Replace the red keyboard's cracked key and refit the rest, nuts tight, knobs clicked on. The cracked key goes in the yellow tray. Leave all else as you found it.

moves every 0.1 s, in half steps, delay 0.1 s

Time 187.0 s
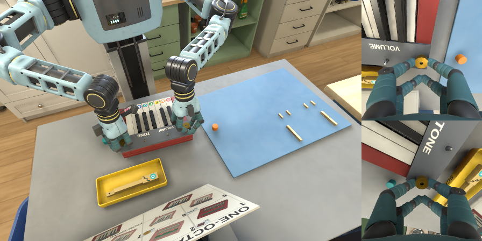C552 R442644336491599492568500427018t518484630i519518630m481505627r481495627e375571362 L500644350507598484593500537017t519516630i519482631m481496627r481506627e531587428

R493496516500610498500 L482498501502622500500t500471485r500472480
R495496520500632498500e508502498 L480498503502644500500
R499496520500638500500e510500498 L480498509500652500500
R501496522500640500500e508502498 L479498513500654500500
R505496520500640500500e508502498 L483498517500654500500t500472485i500540475m500527481r500473481
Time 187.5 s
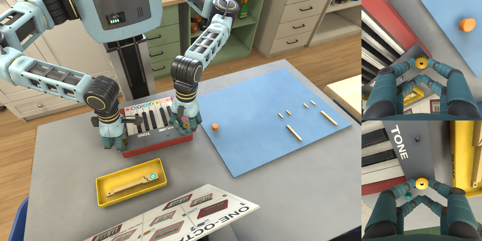C552 R441644339488599500496500400018t518484630i519517630m481505627r481495627e376571362 L496644351493599486588500452017t518516631i519483631m481496627r481506627e532587429

R509496520500642500500 L485498521500654500500
R513496517500642500500 L491498524500654500500
R515496515500642500500 L495498524500654500500
R518496511500640500500 L501498526500654500500
R518496509500640500500 L505498524500652500500i500539475m500526481r500474481
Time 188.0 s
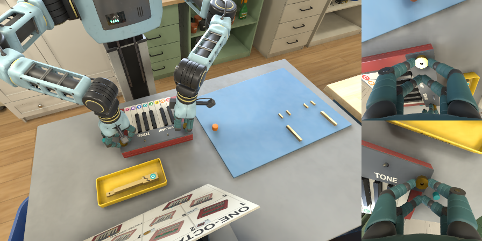C552 R443644343494599510413500450018t518484630i519518630m481505627r481495627e376572362 L494644354484599501495500400017t519516631i519483631m481496627r481506627e529586427

R520496505500640500500e494496502 L509498522500652500500
R520496501500640500500 L513498521500652500500i500538476r500474482
R518496497500640500500 L517498517500654500500
R516496493500640500500 L519498513502654500500
R514496491500640500500 L520498509500638500500
